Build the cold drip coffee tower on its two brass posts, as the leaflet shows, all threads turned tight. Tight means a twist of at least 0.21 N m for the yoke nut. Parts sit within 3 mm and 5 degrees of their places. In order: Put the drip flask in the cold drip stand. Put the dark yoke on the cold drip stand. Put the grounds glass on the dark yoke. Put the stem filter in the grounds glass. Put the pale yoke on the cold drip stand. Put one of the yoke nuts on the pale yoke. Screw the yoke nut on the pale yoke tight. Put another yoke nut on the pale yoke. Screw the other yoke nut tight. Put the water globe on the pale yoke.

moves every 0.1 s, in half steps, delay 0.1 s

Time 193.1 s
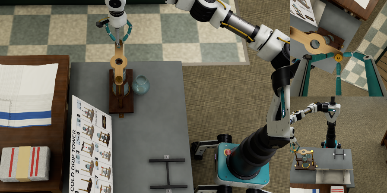C564 R478823482500600500478500598037t500475700i521512699m478512700e566769486

R503498497500334500500
R503498497500344500500t500503500i498499500m503499500
R505498497500384500500t500508500i493496500m508496500
R504498499500430500500t500511500i490494500m510494500
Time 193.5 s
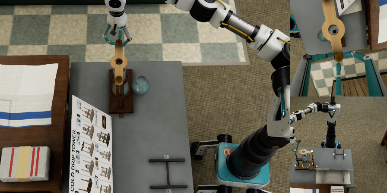C564 R478824482500600500416500554035t500476700i521512699m479512700e566769486

Rt500503499i496498499m504497499
Rt500510496i487492495m514492494
Rt500518492i477485489m524488489
Rt500521492i473483488m527486488
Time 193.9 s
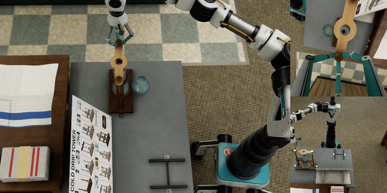C564 R478824482500600500404500527024t500482699i517510699m484508699e566769486

Rm526488489
Ri473482488
Ri474481488m526489489
Rt500513496i483485492m518494493
hold
R501498494
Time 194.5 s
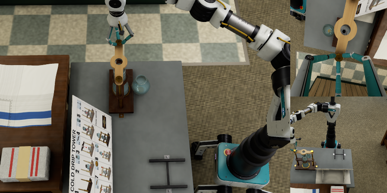C564 R478824482500600500404500527023t500483698i517510699m485508699e566769487

Ri481486492
hold
Rt500515495i478487491m521492492
Rt500517494i475485489m524490490
Rt500520493i472484487m527489489
hold
R501496496500506500500t500524491i466481484m533486485
R501496496500518500500t500525490i465480483m534485484
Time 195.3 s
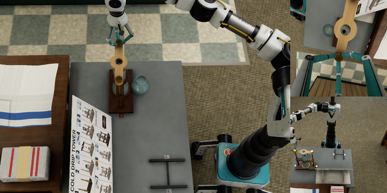C564 R478824482500600500404500527022t500483698i517508699m485508699e566769486

R501496496500530500500t500526490i464480482
R501496494500536502500m534485484
R501496494500540502500
R501496496500540502500
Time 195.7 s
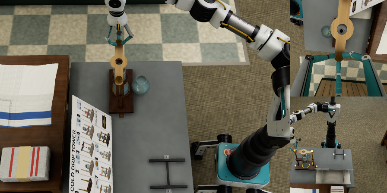C564 R478824482500600500410500543022t500483698i517508699m486508699e566769487

R501496496500542500500
R501496496500542500500
R501496496500542500500i463482482
R501496496500540500500
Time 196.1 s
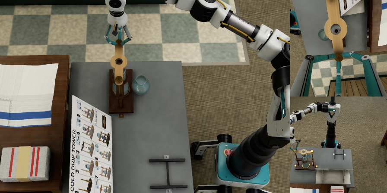C564 R478824482500600499421501562022t500483698i517508699m486508699e566769486

R501496496500540500500
R501496496502542500500
R501496496502542500500
R501496496502542502500
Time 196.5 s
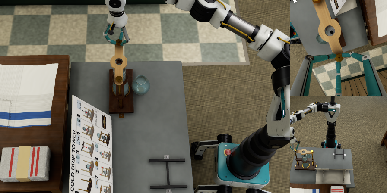C564 R478824482501600500437500577022t500483698i517509699m485508699e566769486

R500496498500542502500
R500496498500542502500t500525491m535486484
R500496498500542500500
R500496498500540500500
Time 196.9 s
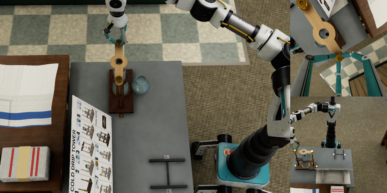C564 R478824482500600500455500589022t500483698i517509699m485508699e566769487

R500496498500540500500
R500496498500542500500
R500496498500542500500
R500496498500542500500
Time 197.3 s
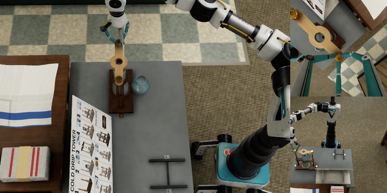C564 R478824482500600499475501597022t500483698i517509699m485508699e566769486

R500496498502542502500t501524491i462481481
R500496498502542502500
R500496500502542502500
R500496500500542500500
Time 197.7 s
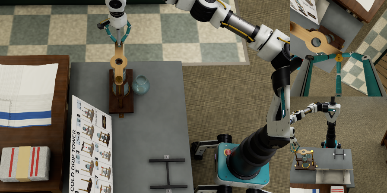C564 R478824481500600500497500600022t500483698i517509699m485509699e566769487

R500496500500542500500
R500496500500542500500
R500496500500542500500
R500496500500542500500t501524491i461483481
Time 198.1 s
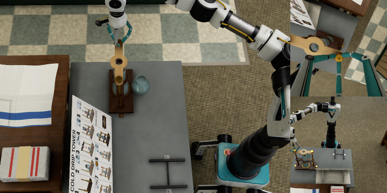C564 R478824481500600500519500598022t500483698i517507699m486510699e566769486

R502496500500542500500
R504496499502542500500t501523491i461486481m535482483
R502496498502540502500t501524491m534480483
R504496501502540500500
